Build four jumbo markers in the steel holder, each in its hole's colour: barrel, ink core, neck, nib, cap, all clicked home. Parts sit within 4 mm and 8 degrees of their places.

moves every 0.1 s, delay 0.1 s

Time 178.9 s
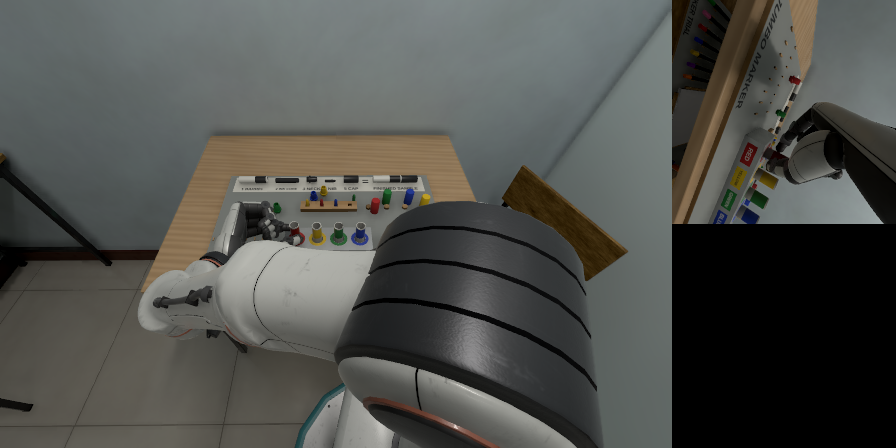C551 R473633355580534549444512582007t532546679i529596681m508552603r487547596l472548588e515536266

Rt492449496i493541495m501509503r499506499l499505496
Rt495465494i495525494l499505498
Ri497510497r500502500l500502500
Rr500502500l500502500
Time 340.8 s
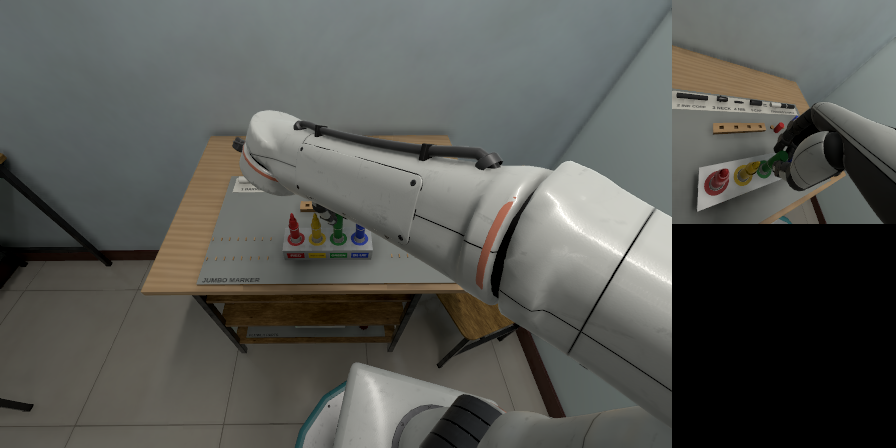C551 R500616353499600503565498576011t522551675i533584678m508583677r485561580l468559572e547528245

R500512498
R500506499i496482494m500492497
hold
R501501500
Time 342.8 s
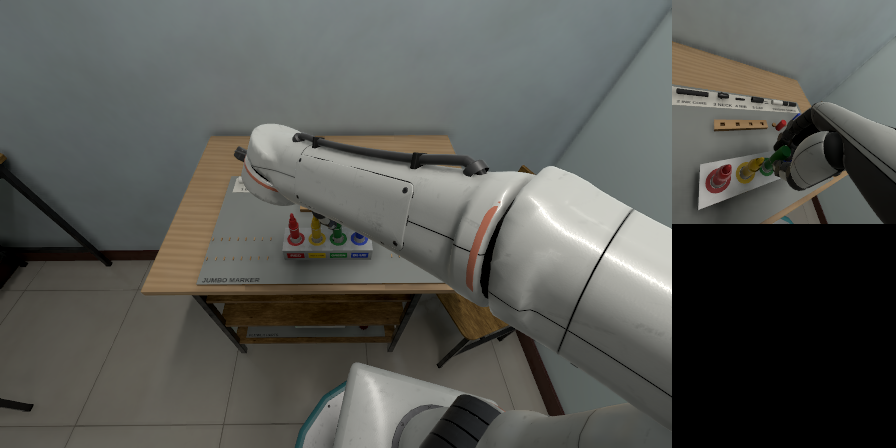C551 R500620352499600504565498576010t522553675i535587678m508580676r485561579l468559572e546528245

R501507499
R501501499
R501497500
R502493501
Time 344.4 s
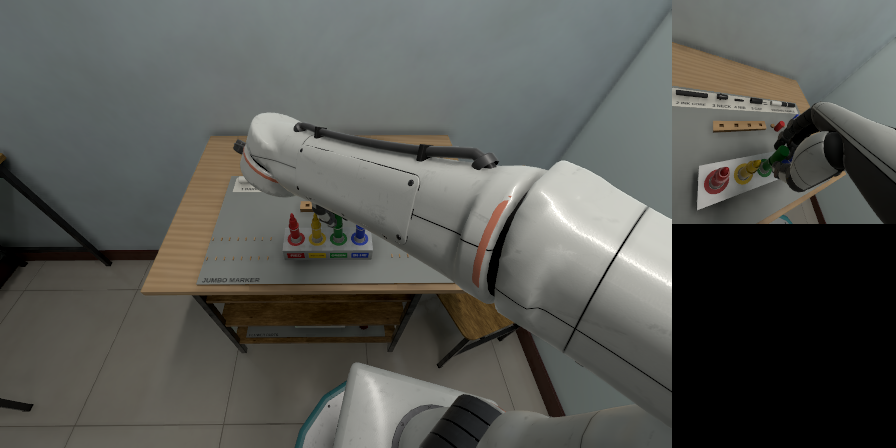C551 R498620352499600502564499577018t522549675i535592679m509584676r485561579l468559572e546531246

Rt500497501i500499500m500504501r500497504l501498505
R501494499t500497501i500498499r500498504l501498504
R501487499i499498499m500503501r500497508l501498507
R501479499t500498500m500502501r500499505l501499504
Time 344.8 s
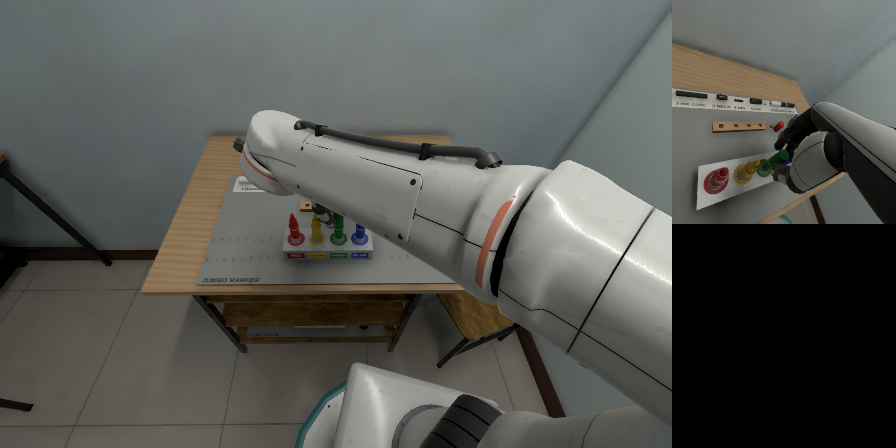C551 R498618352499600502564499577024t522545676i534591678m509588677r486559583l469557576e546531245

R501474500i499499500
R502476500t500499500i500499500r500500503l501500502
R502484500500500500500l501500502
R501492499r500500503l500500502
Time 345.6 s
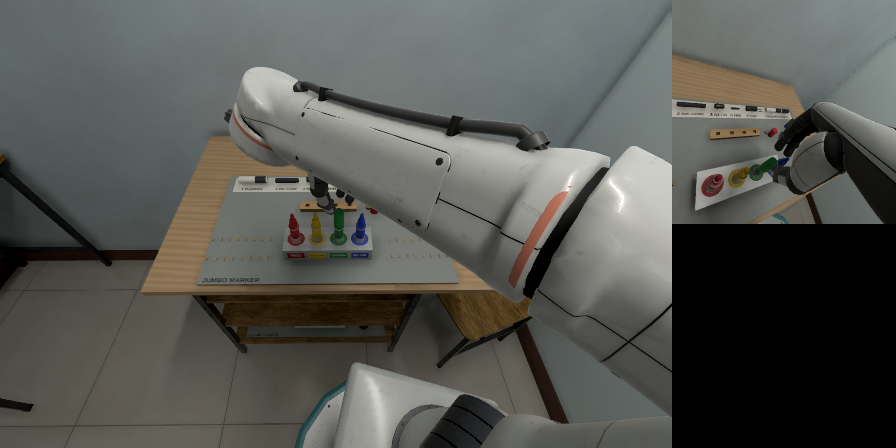C551 R498607352499600502564499577026t521543676i534590678m509590678r486558593l469556584e548531243

Rt508503501i501508501m500502501r500499501
Rt541521495i502532502m500525507r500496509l500500502
Rt566547477i504576488m500570503r498514550l499502527
Rt562569454i503591469m498606480r491575576l489535559
Rt526578440i501569467m497595464r490638541l472596548
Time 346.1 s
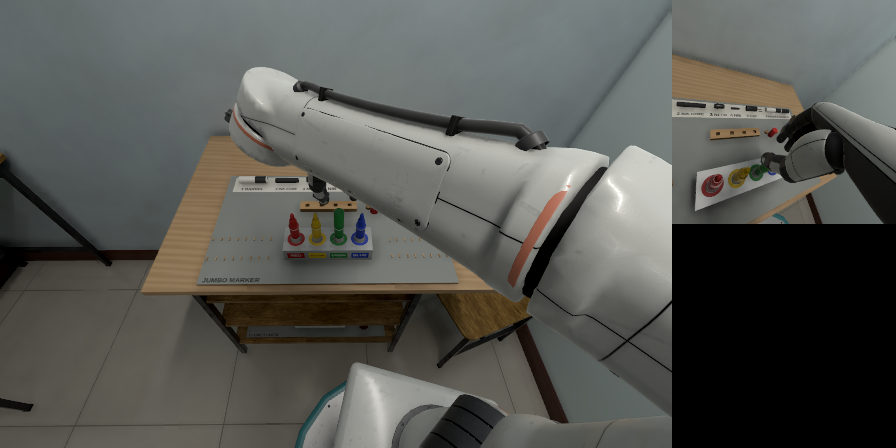C551 R498607352499600502564499577039t563562672i536626680m509619685r486554610l470555591e548531243

Rt491563448i499535476m497554467r491632492l472613508
Rt488530474i500514488m498514488r498564479l482571486
Rt493507495i498500500m499498502r500514489l497522487
Rt500485512i490466525m499467521r501484511
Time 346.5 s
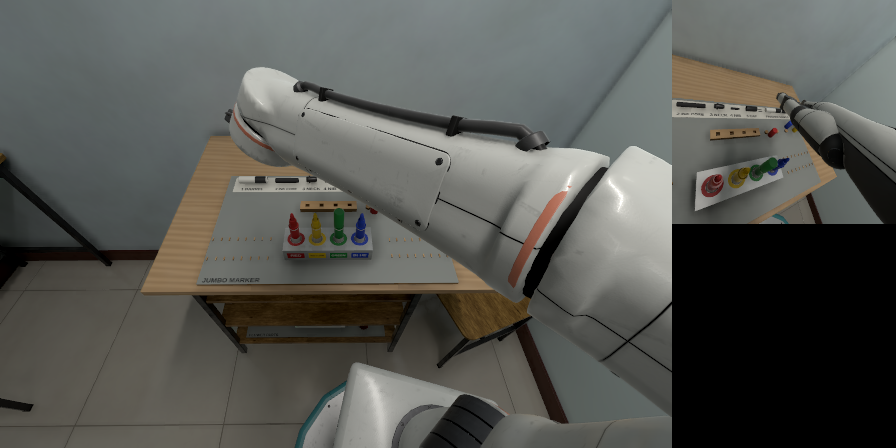C551 R498607352499600502564499577039t586644606i537697645m506712651r475697647l441665630e548531243

Rt490467519i486419539m499395520r503429522l504471516
Rt473450516i490387528m502361470r508375489l518413507
Rt455440499i497410509m504393431r509386443l525395465
Rt459451491i500453497r507437427l519425442
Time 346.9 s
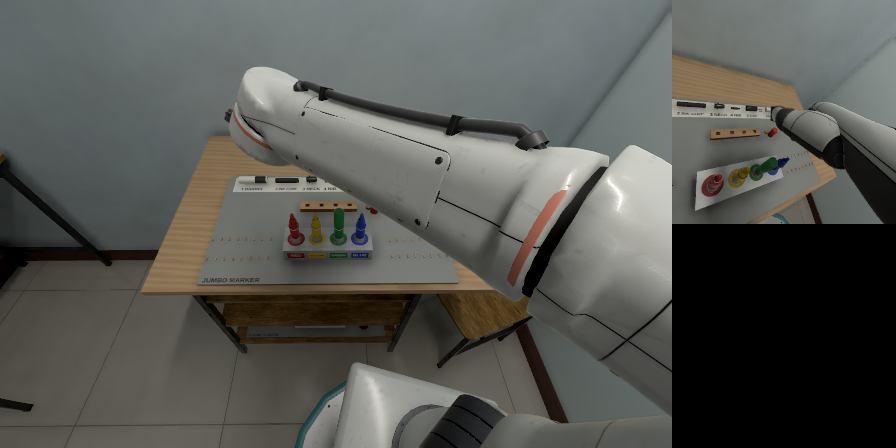C551 R498607352499600502564499577000t573614626i523622682m505605671r479619669l449628647e548531243

Rt473469492l510477450
Rt487487495i500496499m500500494l504499480
Rt495496496i501493498m500500498r500500495l501501493
R501497499501500500500t497498497
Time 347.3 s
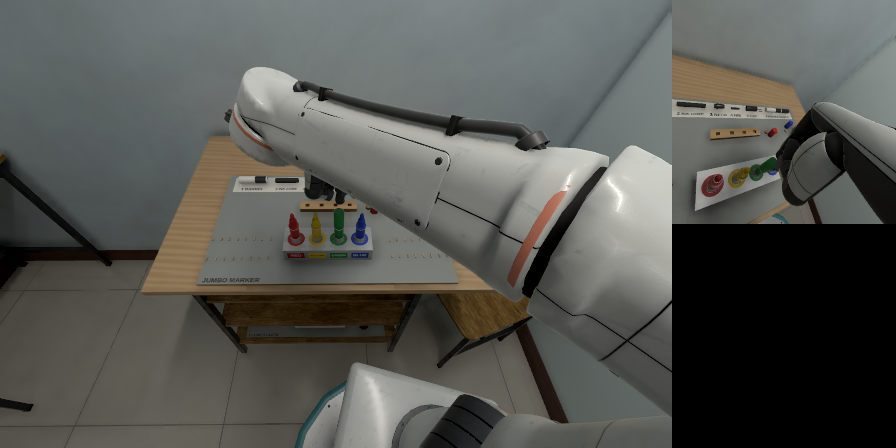C551 R498607352499600502564499577000t532565617i523575679m509562607r486557597l468555587e548531243

R501494499503500499500
R500494498505500498500
R499495497508500497500
R499500496510500496500
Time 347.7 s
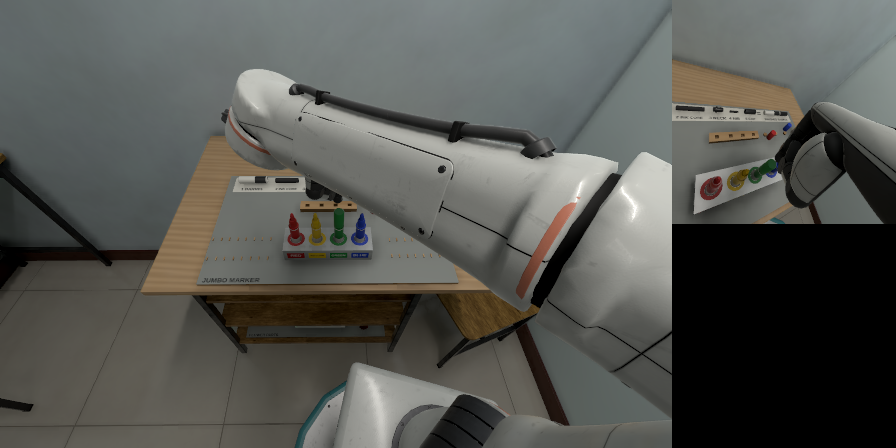C551 R498605352501600506564495577000t530563614i524569677m509562606r486557594l468555585e549531242

R499506495512500495500
R499509495513500495500
R499508496511500496500
R500506498507500497500
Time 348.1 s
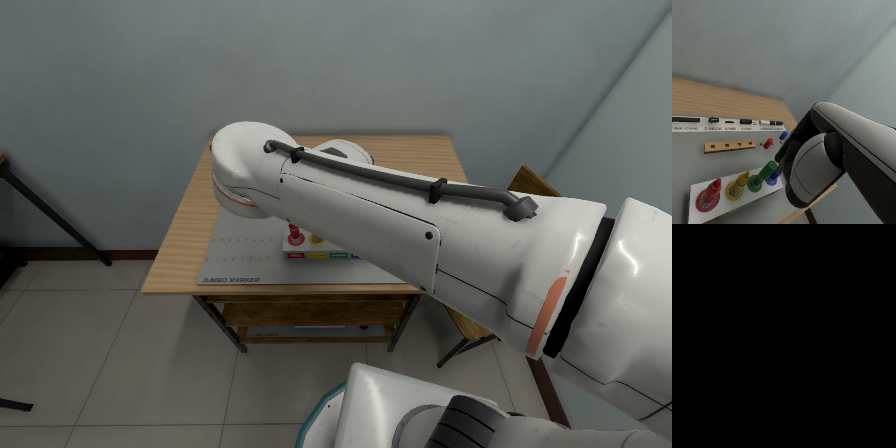C551 R497607351508597524563477574000t530563614i524569677m509562606r486557594l468555585e552531241

R500504499504500498500
hold
hold
R501500500500500500500
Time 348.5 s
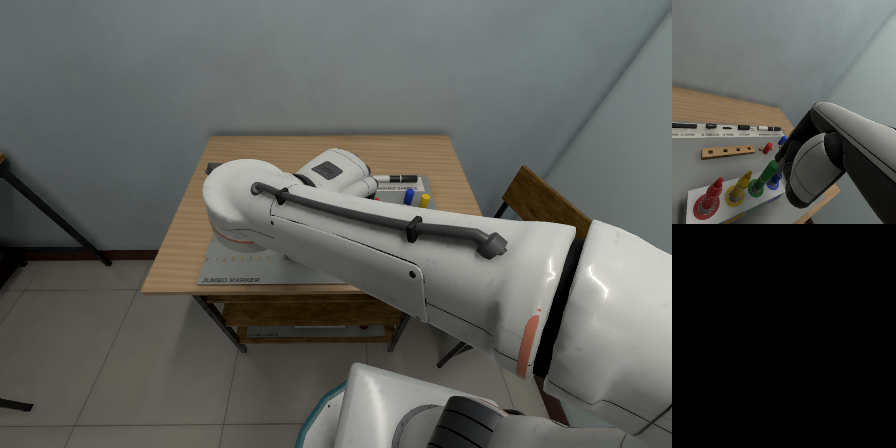C551 R497609351511594531562469572000t530563614i524569677m509562606r486557594l468555585e552531242

hold
hold
R501500500
R503504500
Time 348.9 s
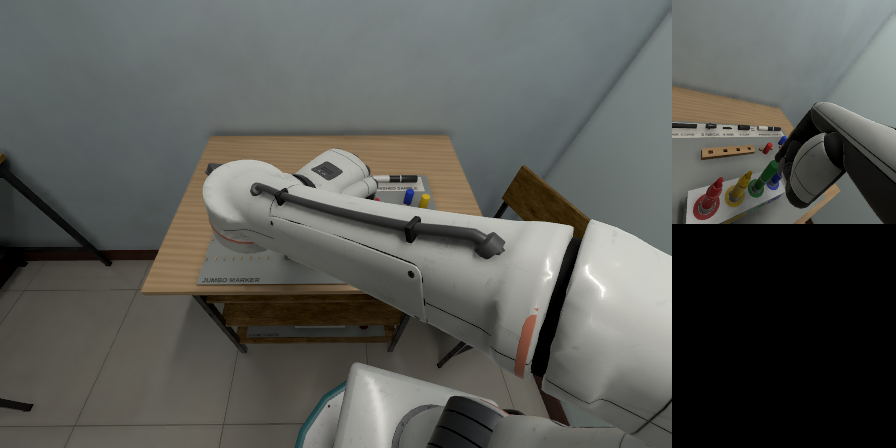C551 R497609351511594531562469572000t530563614i524569677m509562606r486557594l468555585e552531242

R505508500500501500500
R504508500
R502506500
R501505500
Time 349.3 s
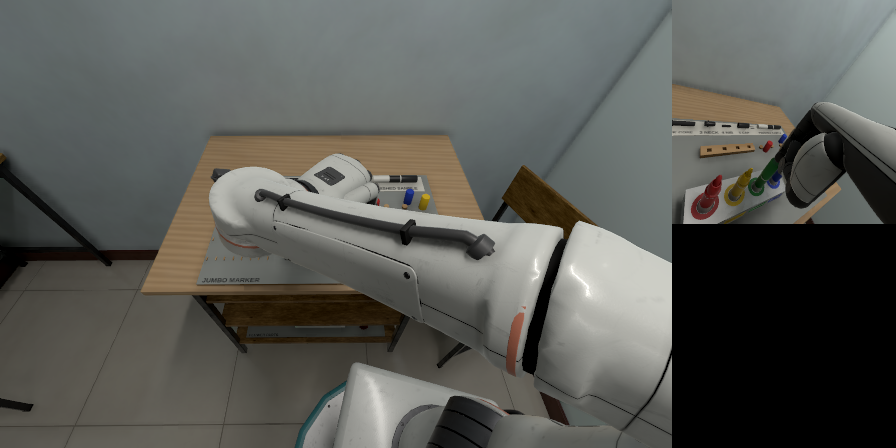C551 R498612351511594531563469571000t530563614i524569677m509562606r486557594l468555585e551531242

R501505500
R501506500
R501509499
R501512499i500499500
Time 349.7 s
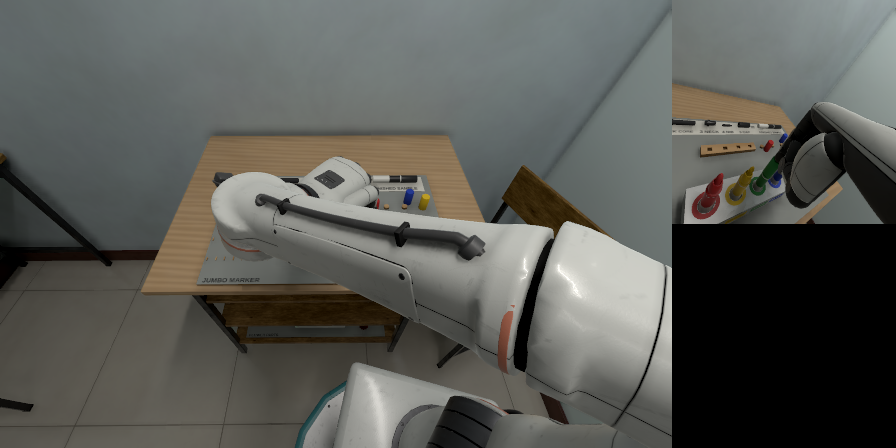C551 R501611351512594532564468570000t530563614i524570677m509562606r486557594l468555585e551529242

R501515499i500497499
R501518499i501496499
R502520499i501494498
R502520500498500500500i501494498
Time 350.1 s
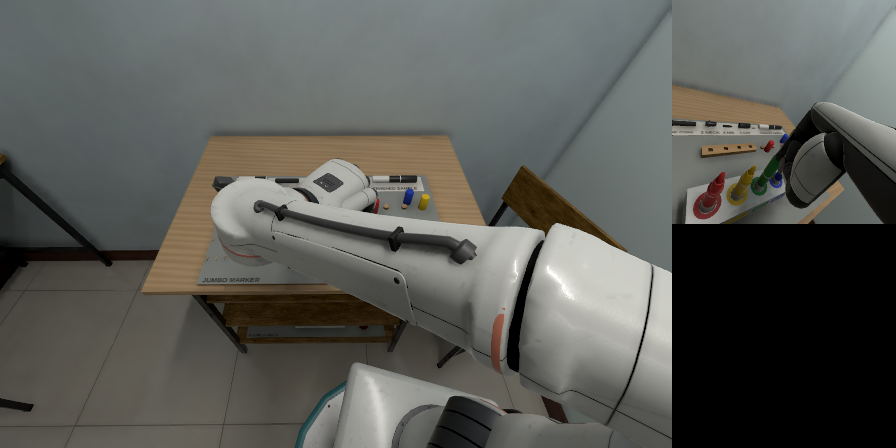C551 R500612352512594533564467570000t530563614i524572678m509562606r486557594l468555585e551529243

R503520500i501491497
Ri501492498
hold
Ri502490497
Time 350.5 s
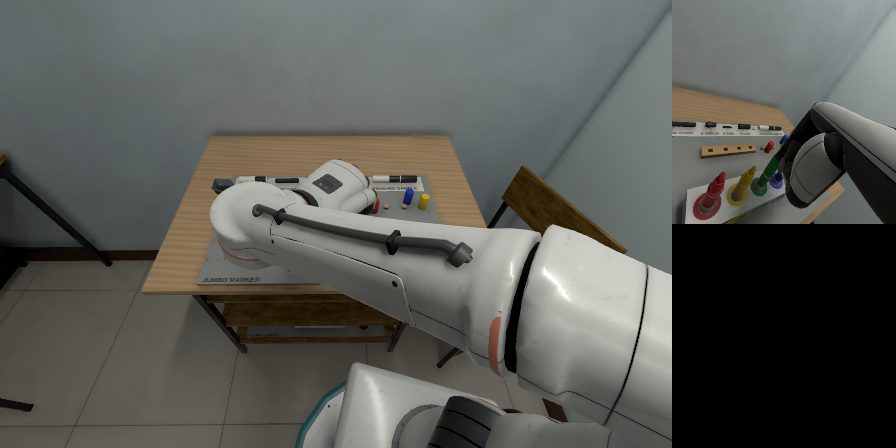C551 R500612352513593534563466569000t530563614i523574679m509562606r486557594l468555585e551529243

Ri502489496
R503518500i502489496
R503514499i502487495
R503508499i502489496
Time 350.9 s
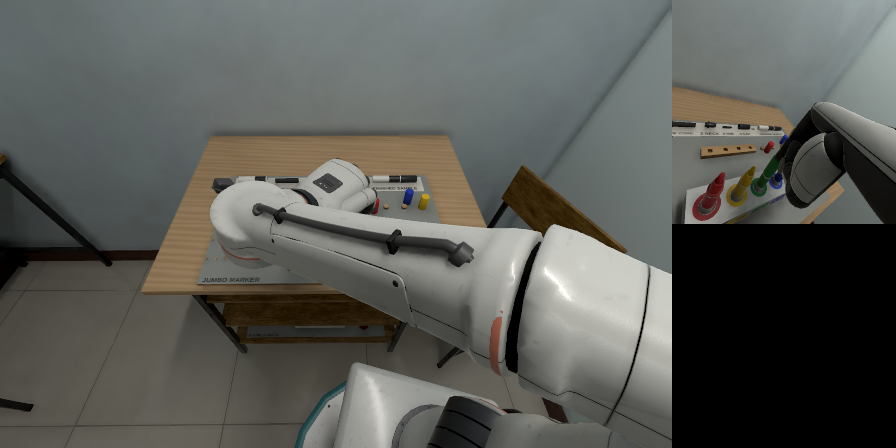C551 R500612352513593534563466569000t530563614i524572678m509562606r486557594l468555585e551529243

R502503500i503485494
R502497500i502490496
R501488500i501490496
R501479500i499500500
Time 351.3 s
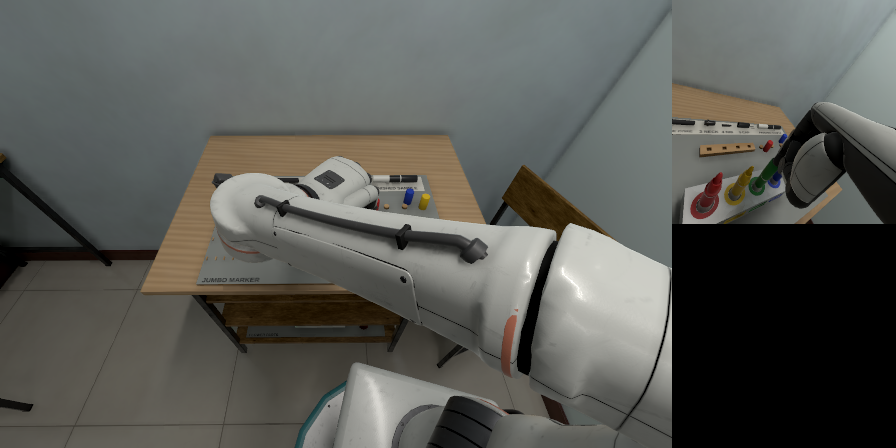C551 R498613351512594532562468571000t530563614i526559673m509562606r486557594l468555585e551531243

R501476499i499505502
R501479500i499506503
R501487500i499507503
Ri499505502
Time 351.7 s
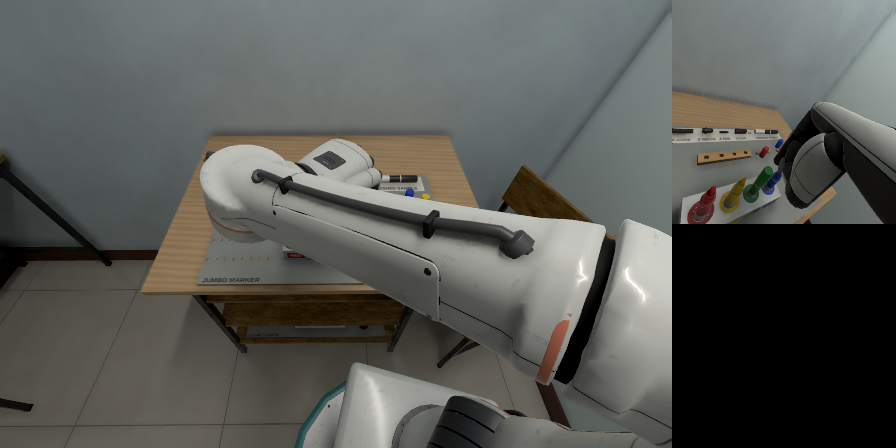C551 R498603351511594532562468571000t530562614i525563675m509562606r486557594l468555585e553531241

Ri499504501
hold
hold
Ri500499500
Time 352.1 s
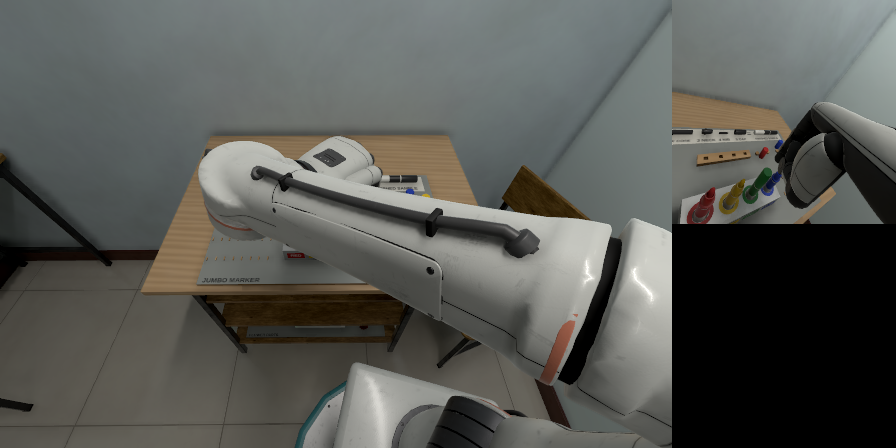C551 R498603351511594532562468571000t530562614i524568676m509562606r486557594l468555585e554531241

Ri500498500
R501500500500499500500i500499500
Ri500501500
R502500500500501500500
